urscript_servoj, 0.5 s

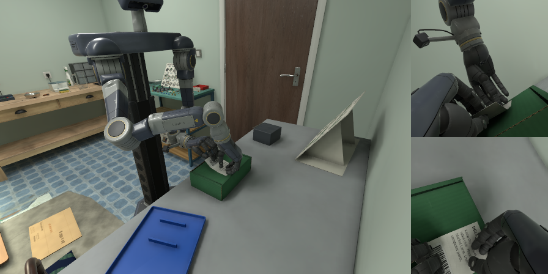R joints 22 57 -66 70 55 -80 6, 533 -69 869, -35 -10 -93, 76 55 -34, 9, tips 15 34 124, 21 59 125, 4 59 125, -13 60 122, -27 62 109. L joints -75 3 16 80 -98 -61 100, 464 -58 872, 82 1 -57, -57 -1 -82, 0, tips 15 -42 123, 20 -53 125, 5 -54 124, -13 -52 121, -27 -51 110. Torso joints 598. Base. Camera 883 -583 1305, -58 68 -44, 77 63 -5
servoj([0.3824, 0.9913, -1.1555, 1.2286, 0.9668, -1.3985, 0.1062]) # right
rq_move(230) # right
set_thumb([0.015, 0.034, 0.124]) # right
set_index([0.021, 0.059, 0.125]) # right
set_middle([0.004, 0.059, 0.125]) # right
set_ring([-0.013, 0.060, 0.122]) # right
set_little([-0.027, 0.062, 0.109]) # right
servoj([-1.3135, 0.0511, 0.2818, 1.3900, -1.7051, -1.0586, 1.7442]) # left
rq_move(255) # left
set_thumb([0.015, -0.042, 0.123]) # left
set_index([0.020, -0.053, 0.125]) # left
set_middle([0.005, -0.054, 0.124]) # left
set_ring([-0.013, -0.052, 0.121]) # left
set_little([-0.027, -0.051, 0.110]) # left
set_torso([0.598])
set_base([0.000, 0.000, 0.0000])

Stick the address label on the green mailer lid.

servoj([0.3811, 0.9852, -1.1573, 1.2228, 0.9626, -1.3910, 0.1024]) # right
rq_move(228) # right
set_thumb([0.015, 0.034, 0.125]) # right
set_index([0.021, 0.059, 0.126]) # right
set_middle([0.004, 0.060, 0.125]) # right
servoj([-1.3132, 0.0525, 0.2817, 1.3906, -1.7042, -1.0575, 1.7419]) # left
set_thumb([0.016, -0.048, 0.121]) # left
set_index([0.020, -0.046, 0.122]) # left
set_middle([0.005, -0.052, 0.123]) # left
set_ring([-0.012, -0.051, 0.120]) # left
set_base([0.000, 0.000, -0.0001])
